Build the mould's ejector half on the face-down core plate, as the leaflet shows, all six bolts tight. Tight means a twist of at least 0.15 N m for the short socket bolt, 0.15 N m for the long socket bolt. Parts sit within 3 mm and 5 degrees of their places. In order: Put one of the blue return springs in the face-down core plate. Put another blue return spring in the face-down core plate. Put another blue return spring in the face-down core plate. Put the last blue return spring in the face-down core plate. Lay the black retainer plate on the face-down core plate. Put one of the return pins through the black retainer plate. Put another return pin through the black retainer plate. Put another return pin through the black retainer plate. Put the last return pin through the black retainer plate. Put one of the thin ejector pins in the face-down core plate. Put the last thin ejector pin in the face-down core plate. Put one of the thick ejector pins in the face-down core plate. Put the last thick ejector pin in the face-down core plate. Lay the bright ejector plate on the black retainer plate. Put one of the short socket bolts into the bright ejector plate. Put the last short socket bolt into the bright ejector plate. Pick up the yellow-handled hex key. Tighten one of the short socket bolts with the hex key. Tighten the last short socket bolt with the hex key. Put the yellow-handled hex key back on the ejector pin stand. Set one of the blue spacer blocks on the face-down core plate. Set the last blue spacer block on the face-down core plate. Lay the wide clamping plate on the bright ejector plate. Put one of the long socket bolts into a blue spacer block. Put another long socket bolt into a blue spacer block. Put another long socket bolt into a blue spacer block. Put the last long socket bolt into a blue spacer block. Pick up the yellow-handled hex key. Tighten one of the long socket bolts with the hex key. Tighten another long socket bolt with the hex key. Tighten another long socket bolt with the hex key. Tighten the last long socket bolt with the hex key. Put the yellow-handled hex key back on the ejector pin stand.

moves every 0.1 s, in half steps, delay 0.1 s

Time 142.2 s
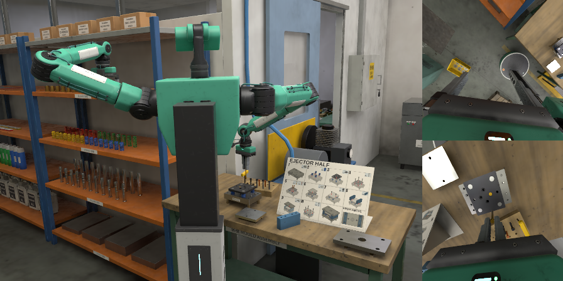C513 R543653724500600501434500575010e616549695 L369541697499600499599500489110e338504611

R491520453
R497522472
R501520488
R501514494
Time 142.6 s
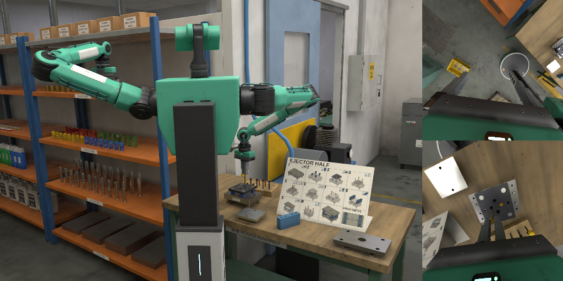C513 R541657714500600500434500575010e617552694 L369541697499600499599500489110e338504611

R500506498
R500502498
hold
hold
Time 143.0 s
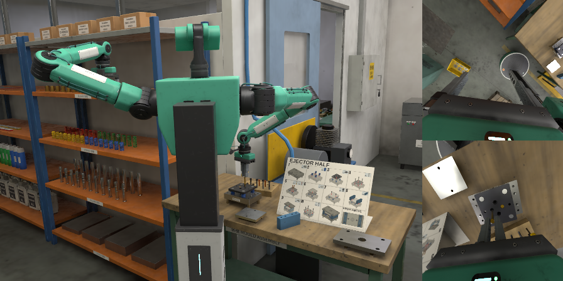C513 R541659714500600500434500575010e616554694 L369541697499600499599500489110e338504611

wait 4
R502500498
R504504496
R504508496
R502510496502500502500
R502510498
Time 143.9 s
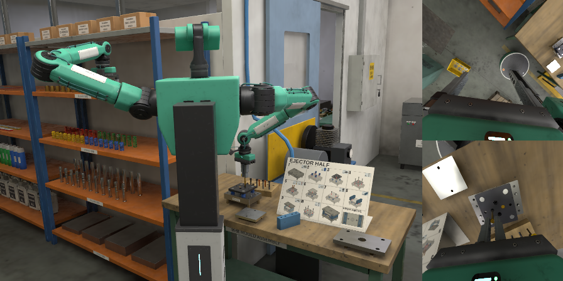C513 R541660714500600500434500575010e616554694 L369541697499600499599500489110e338504611

R502510498
R502508498
R500508498
R502510498
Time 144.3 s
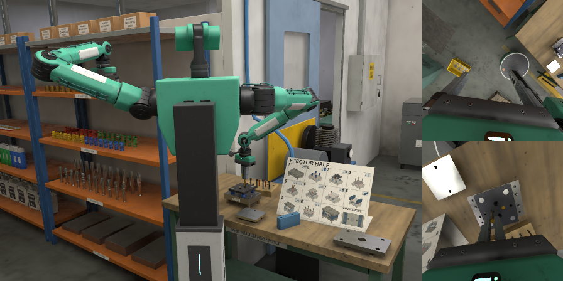C513 R541663714500600501434499575010e616556694 L369541697499600499599500489110e338504611

R502510498
R502510498
R502510498
R502508498
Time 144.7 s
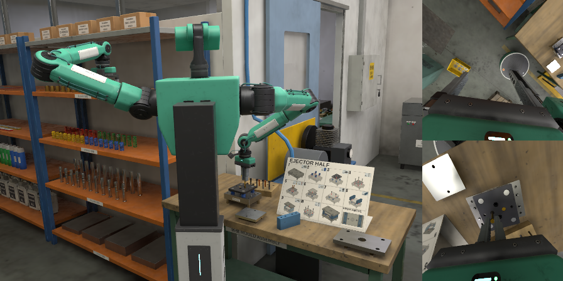C513 R541665714500600501434499575010e616558694 L369541697499600499599500489110e338504611

R502508498
R502510498
R502510498
R502510498
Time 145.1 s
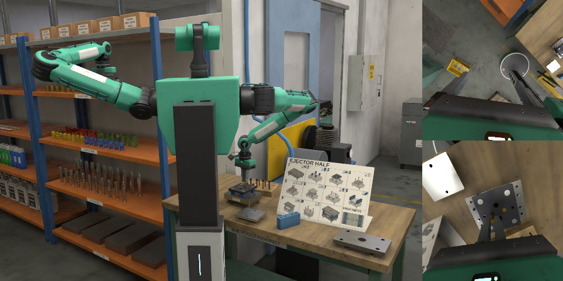C513 R541668714500600501434499575010e615560695 L369541697499600499599500489110e338504611

R502510498
R502508498
R502508498
R500510498
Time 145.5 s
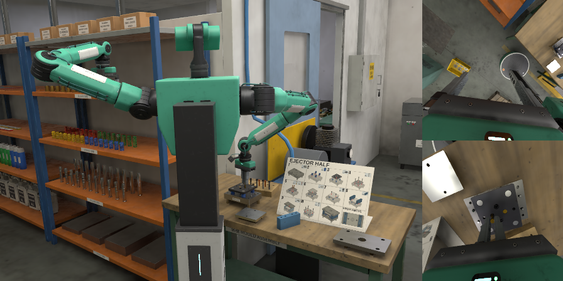C513 R541670714500600501434499575010e615561695 L369541697499600499599500489110e338504611

R500510498
R502508498
R502510498
R502510498
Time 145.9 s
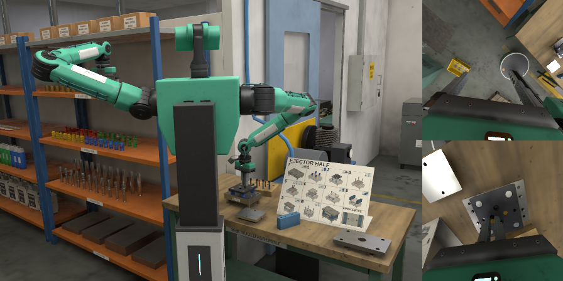C513 R541672714500600501434499575010e614562695 L369541697499600499599500489110e338504611

R502508498
R502508500e502514496
R502510500e505526489
R502508498e505520491
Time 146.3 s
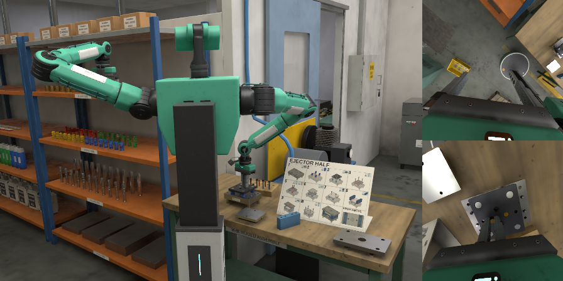C513 R541674714500600501434499575010e614564695 L369541697500600499599500489110e338504611

Re500508498
hold
hold
R502500498500500500510
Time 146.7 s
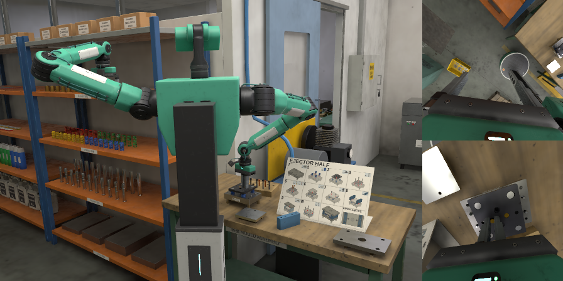C513 R541676714500600501434499575010e615567693 L369541697499600499599500489110e338504611

R502500498500500500509
R502500498
hold
hold
hold
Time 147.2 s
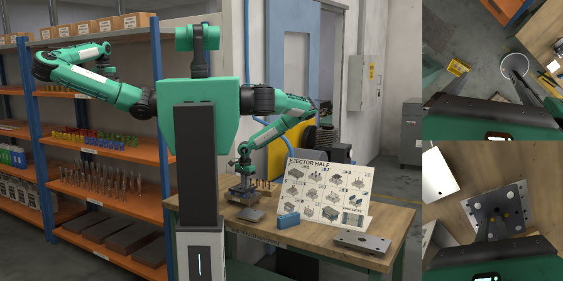C513 R541676714500600501434500575019e615567694 L369541697499600499599500489110e338504611

R502486498
R502474502
R510464517
R522462534500500500503
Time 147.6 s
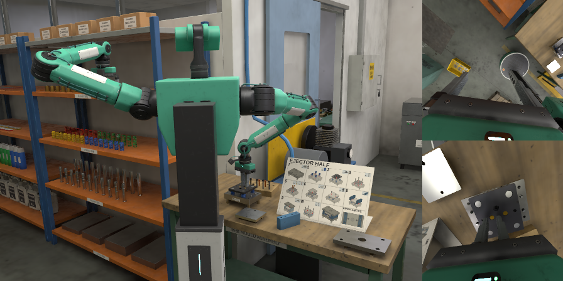C513 R541672714500600501434499575019e615565693 L369541697499600499599500489110e338504611

R535478558
R545500579
R551510591
R551510593
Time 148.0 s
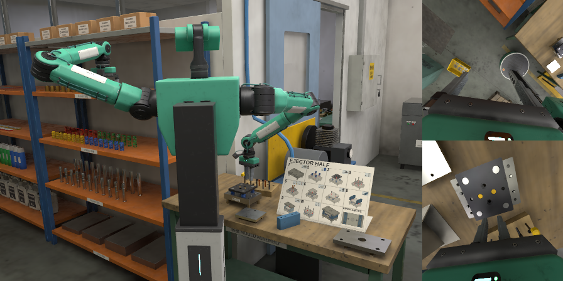C513 R549669729500600500434500575022e617561693 L369541697499600499599500489110e338504611

R551510591e483502514
R551510589
R545508579
R538508568
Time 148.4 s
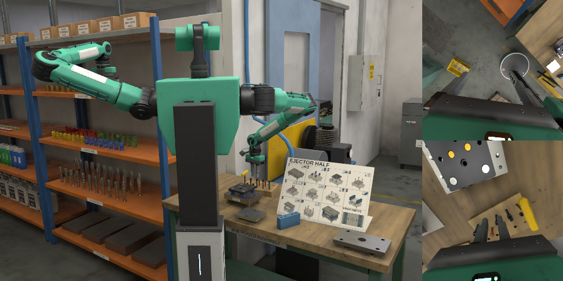C513 R560672749500600500434500575022e614562695 L369541697499600499599500489110e338504611

R531512555500500498500
R525516541
R515518522
R509518507
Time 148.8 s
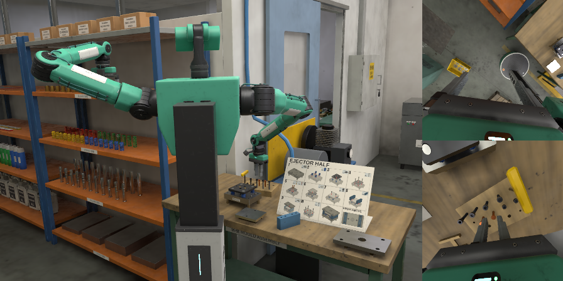C513 R566675760501600499434501575022e610566698 L369541697499600499599500489110e338504611

R504512502
R502506498
R500502498
hold
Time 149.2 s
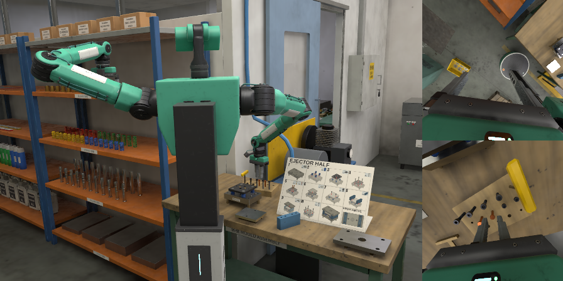C513 R567677761501600499434501575022e609568698 L369541697499600499599500489110e338504611

hold
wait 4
R502508498
R502518498
R502520498
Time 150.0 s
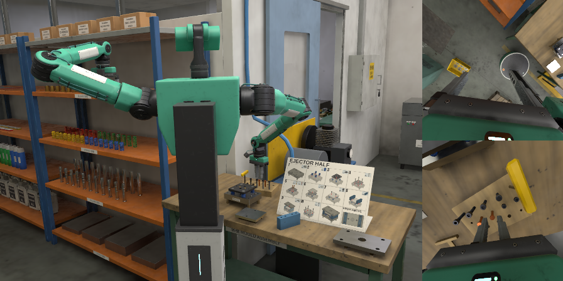C513 R567678761501600500434501575022e608568698 L369541697499600499599500489110e338504611

R502516498
hold
R502502498
R502498498500500500478
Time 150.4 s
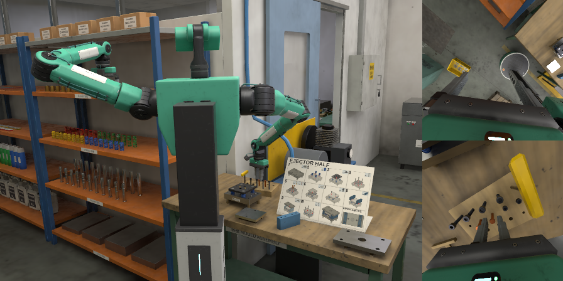C513 R567682761501600500434501575022e607571698 L369541697499600499599500489110e338504611

hold
hold
hold
hold
hold
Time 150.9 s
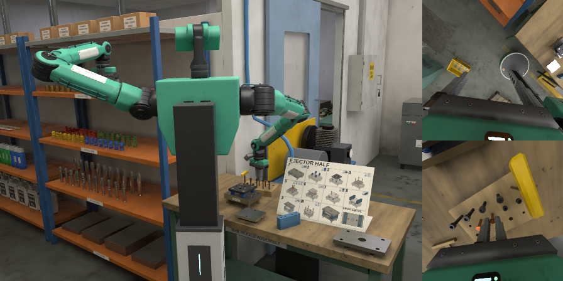C513 R567682761501600499434501575012e607571698 L369541697499600499599500489110e338504611

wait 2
R502486498
R502472498
R502462498
R500454498
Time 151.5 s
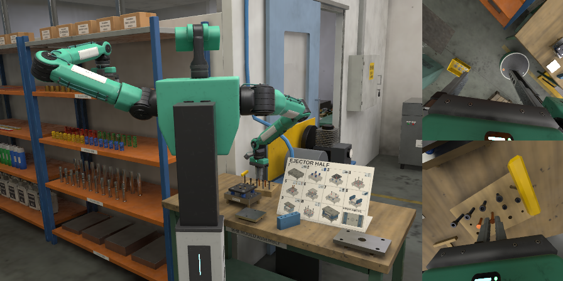C513 R567679761501600500434501575012e608569698 L369541697499600499599500489110e338504611

R500438498e514460498
R499426492
R487426475
R472438453
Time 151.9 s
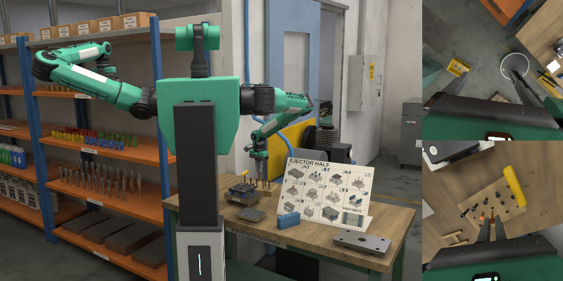C513 R567667760501600500434501575012e612561697 L369541697499600499599500489110e338504611

R458460432
R448480415
R441492406
R439492406e502490500
